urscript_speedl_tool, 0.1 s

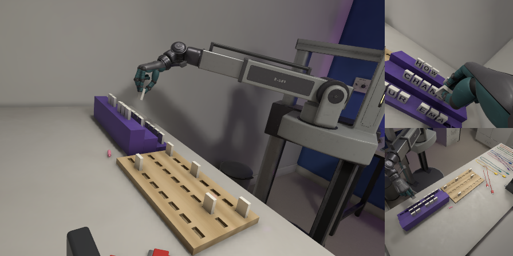R -164 215 980, -18 95 -25, -79 -29 -54, 5, tips 15 37 122, 23 57 122, 7 57 123, -8 28 64, -17 31 56. Base. Camera 1200, 6 33 94, 99 -17 0

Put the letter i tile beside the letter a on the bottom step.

speedl(in_tool([-0.256, -0.009, -0.012, -0.14, 0.05, 0.01]), a=5)
rq_move(255)
set_thumb([0.000, 0.000, 0.000])
set_index([0.000, 0.000, 0.000])
set_middle([0.000, 0.000, 0.000])
set_ring([0.000, 0.000, 0.000])
set_little([0.000, 0.000, 0.000])
set_base([0.000, 0.000, 0.00])
